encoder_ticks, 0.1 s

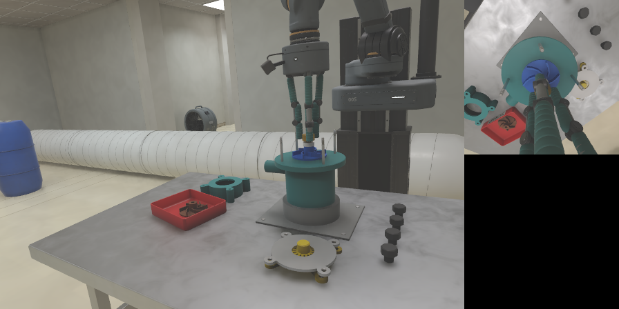R joints -24 44 24 111 -14 53 150, 520 -48 968, -1 0 -100, 6 100 0, 27. Torso joints 777. Camera 1204 192 1104, -81 -54 -23, -54 84 -9
1773,2543,2320,3311,1887,2651,3759,27,777

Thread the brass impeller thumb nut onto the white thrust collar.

1796,2513,2313,3323,1888,2645,3598,42,777
